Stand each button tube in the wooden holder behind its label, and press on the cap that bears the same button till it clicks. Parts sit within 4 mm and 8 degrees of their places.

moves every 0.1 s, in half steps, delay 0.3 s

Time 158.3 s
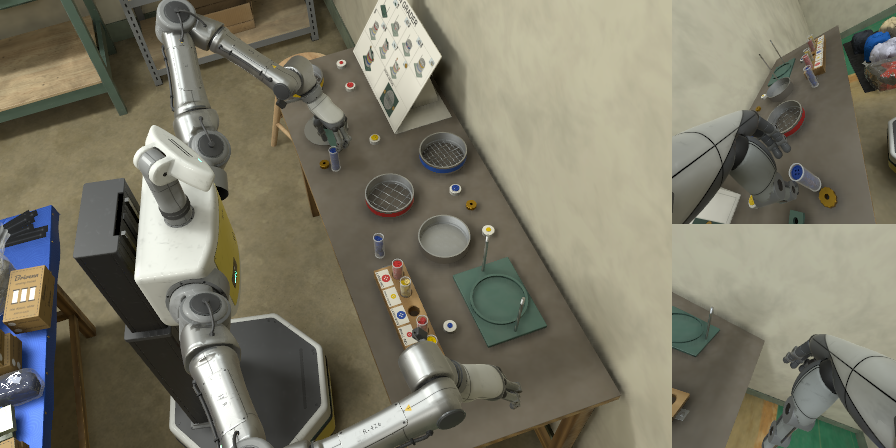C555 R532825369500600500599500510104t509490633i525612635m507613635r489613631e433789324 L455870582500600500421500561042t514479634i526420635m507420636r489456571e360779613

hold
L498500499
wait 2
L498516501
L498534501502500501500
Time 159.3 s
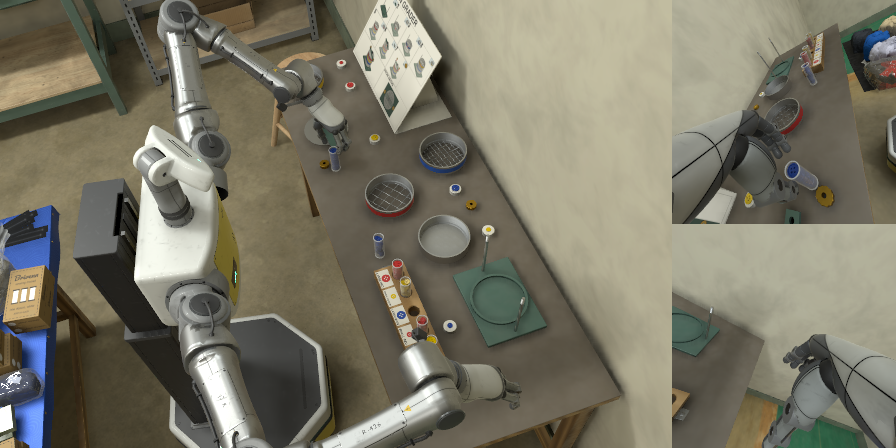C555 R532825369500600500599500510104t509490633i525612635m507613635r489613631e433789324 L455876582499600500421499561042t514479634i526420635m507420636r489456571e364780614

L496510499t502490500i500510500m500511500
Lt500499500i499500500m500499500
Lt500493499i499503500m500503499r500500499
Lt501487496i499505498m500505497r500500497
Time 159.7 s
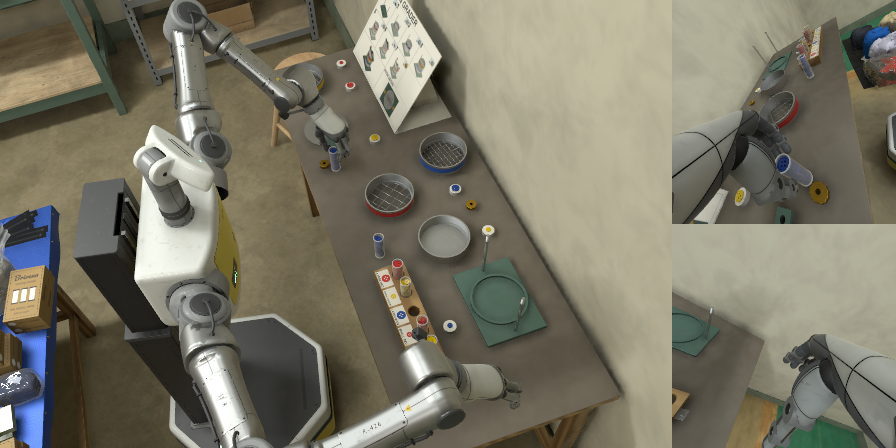C555 R532825369500600500599500510104t509490633i525612635m507613635r489613631e433789324 L455882582500600500421499561030t515473634i526426635m507427635r489456571e366781615

Lt501485497i500508499m500508498
Lt500488497i500506499r500500497
Lt500489497m500507498r500500497
Lt501488496i499507498m499509497r500500497
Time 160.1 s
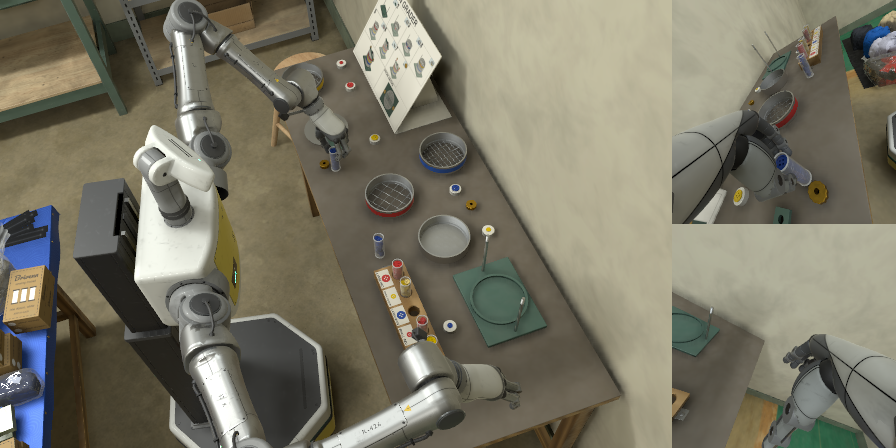C555 R532825369500600500599500510104t509490633i525612635m507613635r489613631e433789324 L455882582500600500421500561021t516467633i525430635m507429634r489456569e366781615

Lt501487496r500499497
Lt501487496r500499497
L500496500t501487497r500499497
L500482500t501487497r500499497
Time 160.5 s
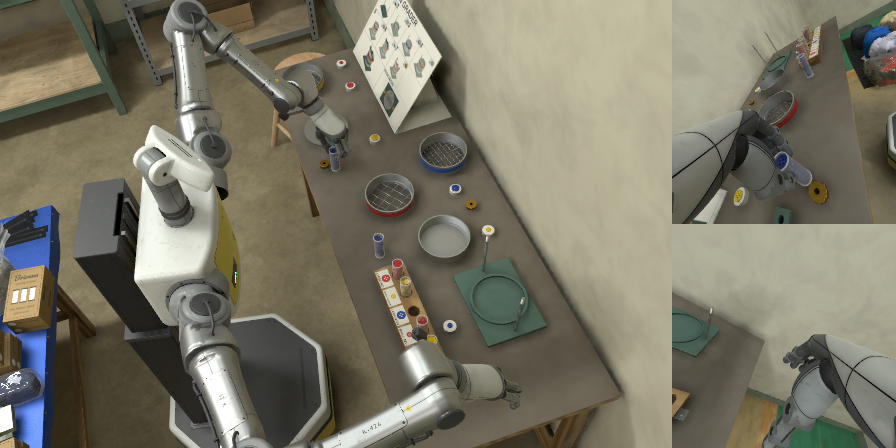C555 R532825369500600500599500510104t509490633i525612635m507613635r489613631e433789324 L455882582500600500421500561020t516467633i526430635m507430635r489456565e366781615

L500462500t501487497
L504442495t501486496r500499498e476498495
L515426484t501485496r500499499e484500497
L544424465500498500500t501484495
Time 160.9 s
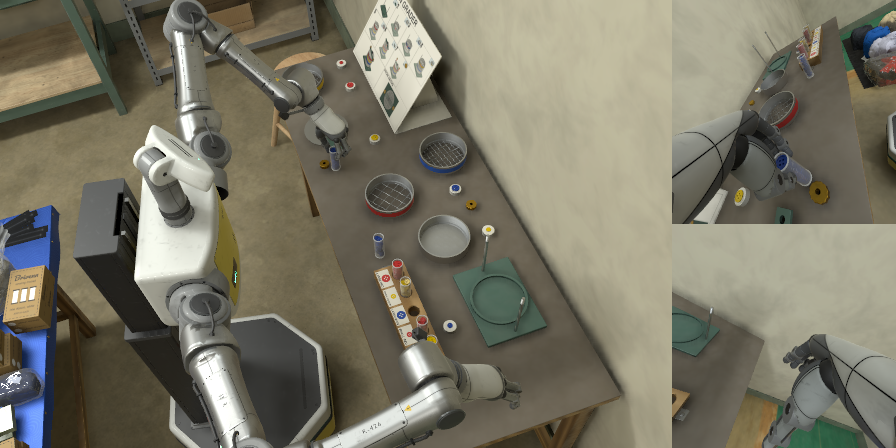C555 R532825369500600500599500510104t509490633i525612635m507613635r489613631e433789324 L455879582500600501421500561020t516467634i526431635m506430635r489455562e364780615

L571436446499494502500t501483495i499507498m500509497
L590458429500492500500t501482495i499508498
L596478418500492500500t501483495
L589488406499492498500t501483495
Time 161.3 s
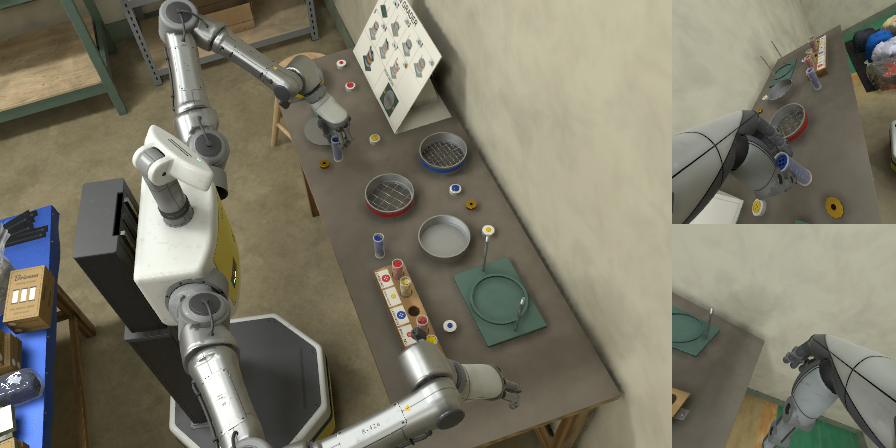C555 R531824369500600500599500510104t509490633i525612635m507613635r489613631e433788324 L462864577500600501420499560020t516467634i526431635m506430635r489454560e367781616

L578490396499492498500t501483494m500510496
L564490386499492498500t501483494
L554490378499492498500t501483494
L543490373501490498500t501483494e630536471
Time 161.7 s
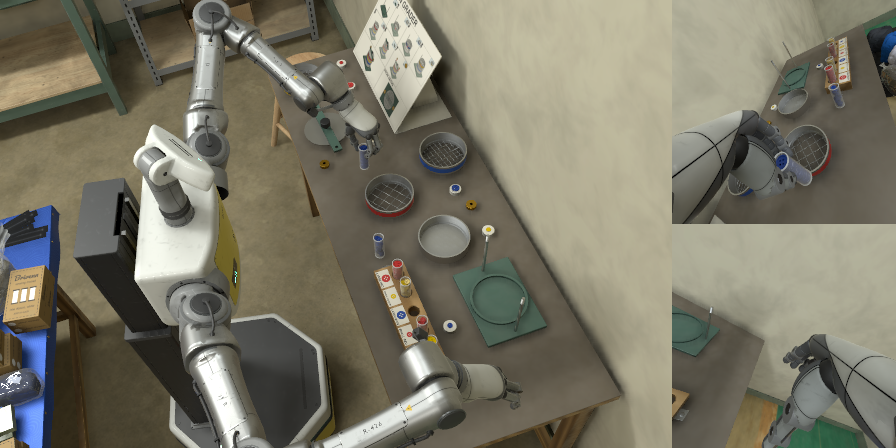C555 R532825369500600500599500510104t509490633i525612635m507613635r489613631e433788324 L482860558499600501416499555020t516467634i526431635m506430635r489454560e393789619

L535490371501490498500t501483494e633530455
L529490369499492498500t501483495e631526441
L523490369499492498500t501483495
L517490369501490498500t501483495
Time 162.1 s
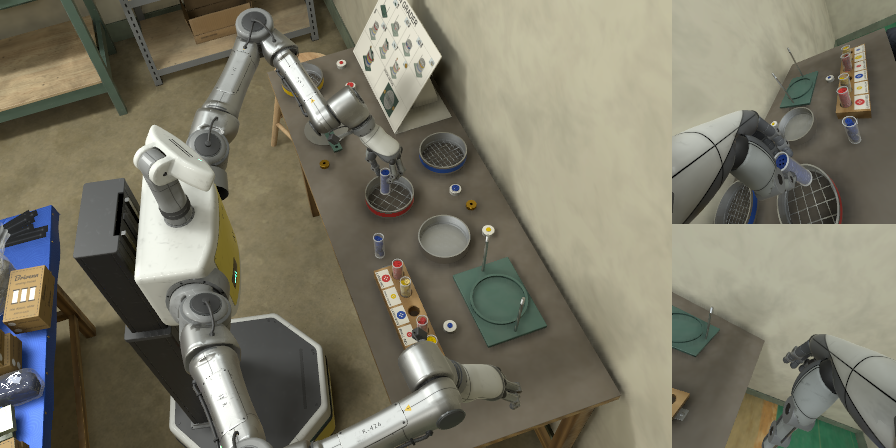C555 R532825369500600500599500510104t509490633i525612635m507613635r489613631e432789324 L494858531499600501412498548020t516467633i526431635m507430635r489454560e422796612

L515488369501490498500t501483495
L514488371499492498500t501483494
L512490370499492498500t501483494e596502385
L512490370501492498500t501483494
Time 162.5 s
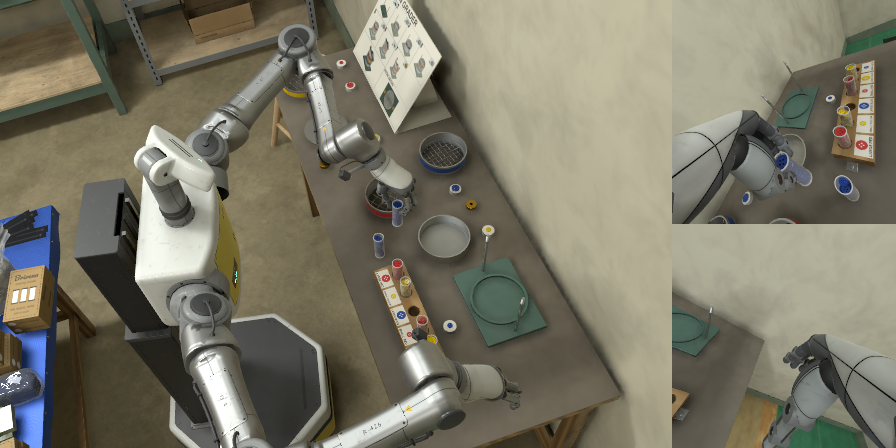C555 R532825369500600500599500510104t509490633i525612635m507613635r489613631e432788324 L500856502499600501409499542020t516467634i526431635m507430635r489454560e449801594

L512492370501492498500t501483495
L511510380498492499500t501483495
L510534399498492499500t501483495
L506554431499494498500t501483495e529542425
